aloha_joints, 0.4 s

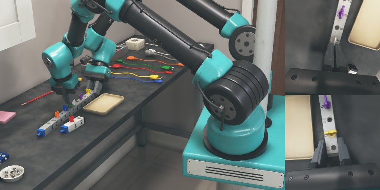R joints 10 53 90 30 41 62, 638 -233 24, 5 63 -78, 100 -9 0, 25. L joints -23 61 87 -3 33 -66, 656 -69 60, -1 -31 -95, -100 3 0, 2. Camera -85 1251 714, 30 -87 -40, -95 -31 -3
[-0.405, 1.073, 1.514, -0.058, 0.581, -1.146, 0.02, 0.170, 0.928, 1.565, 0.517, 0.720, 1.077, 0.26]

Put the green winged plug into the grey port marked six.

[-0.400, 1.104, 1.429, -0.014, 0.742, -1.539, 0.18, 0.170, 0.931, 1.565, 0.520, 0.719, 1.076, 0.00]
